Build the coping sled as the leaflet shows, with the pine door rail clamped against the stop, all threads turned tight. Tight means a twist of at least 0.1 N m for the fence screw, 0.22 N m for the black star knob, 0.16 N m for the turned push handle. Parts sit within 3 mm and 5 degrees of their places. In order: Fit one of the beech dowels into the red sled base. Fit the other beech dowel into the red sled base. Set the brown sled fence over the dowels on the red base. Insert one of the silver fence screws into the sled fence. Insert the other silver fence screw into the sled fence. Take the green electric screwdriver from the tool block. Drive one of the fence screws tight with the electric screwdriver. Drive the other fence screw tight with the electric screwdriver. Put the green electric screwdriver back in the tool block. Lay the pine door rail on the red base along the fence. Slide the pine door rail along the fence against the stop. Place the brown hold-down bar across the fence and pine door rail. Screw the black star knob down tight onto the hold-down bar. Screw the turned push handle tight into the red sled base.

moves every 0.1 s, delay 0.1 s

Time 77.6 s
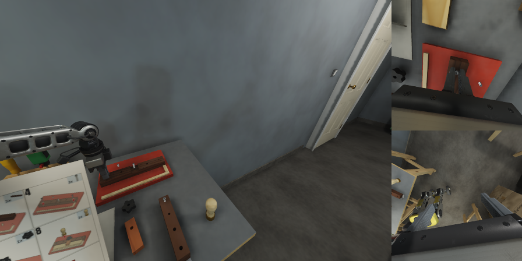C528 R621515257500600500595500470110e597483193 L404611348500600501452499588010e379537282 E517529

hold
hold
hold
hold
L501494500
L501483499
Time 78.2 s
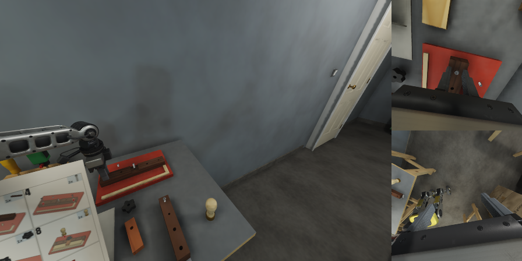C528 R621515257500600500595500470110e597483193 L404611348500600501452499588026e379537282 E517529

L512476495
L528476490
L540483485
L547493482
L550499481
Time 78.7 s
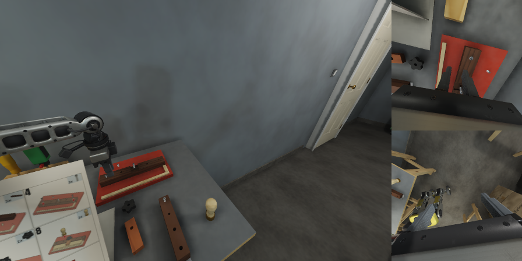C528 R621515257500600500595500470110e597483193 L417600343500600502452499588026e379536281 E517529

L550501481
L550500481499500499500e514490520
L550500481e515489522
L550499481499500500500
L550501481
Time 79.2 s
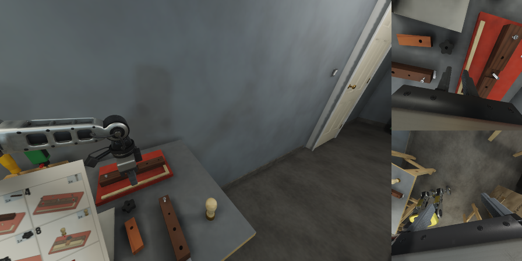C528 R621515257500600500595500470110e597484193 L444600332500600501452499588026e385533290 E517529

L550501481
L549500481e531490528
L540506484
L526514490
L513515495
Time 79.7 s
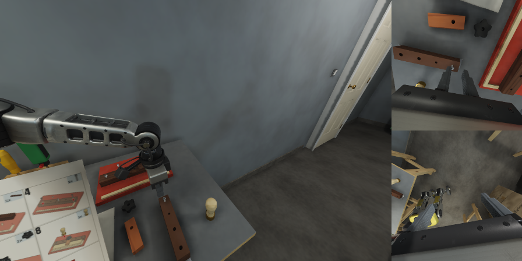C528 R621515257500600500595500470110e597483193 L468602323499600500452500588026e399528305 E517529

L505508499
hold
hold
hold
hold
L500506500
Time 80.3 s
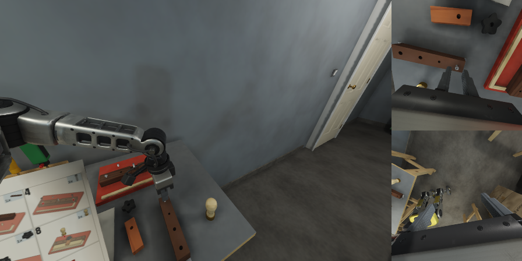C528 R621515257500600500595500470110e597483193 L470605322500600500452500588026e403529307 E517529

L500512500
L500514500
L500513500
L500508500
L500503500
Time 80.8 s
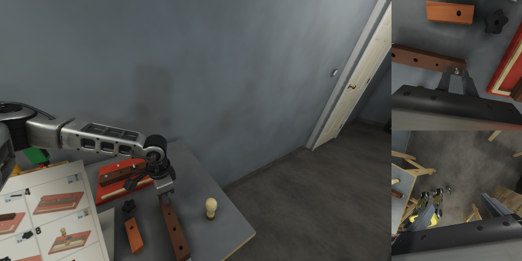C528 R621515257500600500595500470110e597483193 L470611322500600500452500588026e404532308 E517529

hold
L500500500500500500474
hold
hold
hold
hold
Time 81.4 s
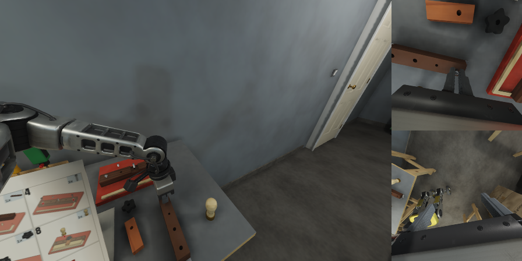C528 R621515257500600500595500470110e597483193 L470611322500600500452500588010e404532308 E517529

hold
L500489501
L499477502
L497467508
L493464519
L488475533e497490496
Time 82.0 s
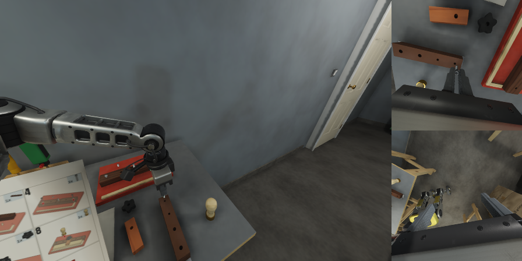C528 R621515257500600500595500470110e597483193 L470600325500600500452500588010e402529307 E517529

L484489545e501495500
L482497551e505501504
L482500552e508502506
L481501552e511502508
L481501552
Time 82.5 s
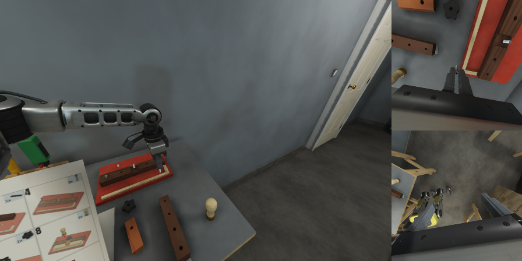C528 R621515257500600500595500470110e597483193 L461596350500600499452501588010e403527307 E517529

L481501552
L483504549
L488512536
L493520520
L497516508
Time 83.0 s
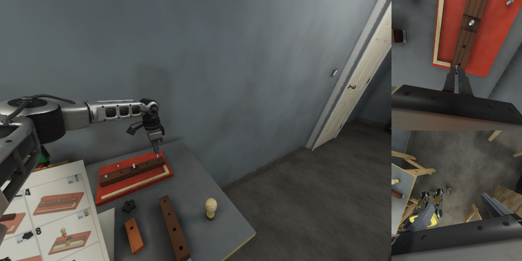C528 R621515257500600500595500470110e597483192 L453599373500600499452501588010e413531313 E517529

hold
hold
L500500500
hold
L500502500500499499500
